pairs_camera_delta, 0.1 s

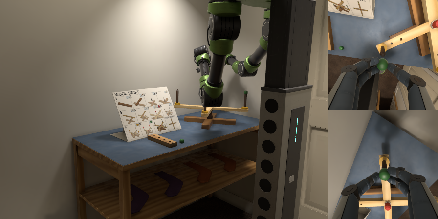R 384 -181 2328, -3 97 24, 96 9 -25, 15, tips 0 -15 145, 12 17 146, -12 15 146. L 267 -122 1875, 0 98 21, 71 -15 69, 16, tips 0 17 145, 12 -17 146, -12 -15 147. Base. Camera 1351, 0 -98 -21

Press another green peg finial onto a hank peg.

R: position x=+0 y=-2 z=+0 grip=-14 thumb thumb_x=+0 thumb_y=+9 thumb_z=-3 index index_x=+0 index_y=-9 index_z=-3 middle middle_x=+0 middle_y=-7 middle_z=-2 | L: position x=+0 y=+0 z=+0 grip=-15 thumb thumb_x=+0 thumb_y=-7 thumb_z=-2 index index_x=+0 index_y=+5 index_z=-1 middle middle_x=+0 middle_y=+6 middle_z=-2 | base forward=+0 left=+0 turn_left=+0.0
